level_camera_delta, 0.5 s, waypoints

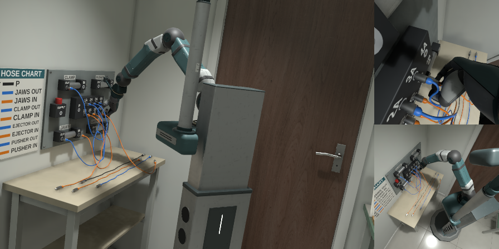R -402 366 1925, -62 72 -29, 31 58 76, 0, tips 18 35 106, 18 57 108, 5 37 72. Base. Camera 602, 3 18 98, 99 -15 0

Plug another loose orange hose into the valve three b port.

R491500503500500500501t501513493i503486492m500500499
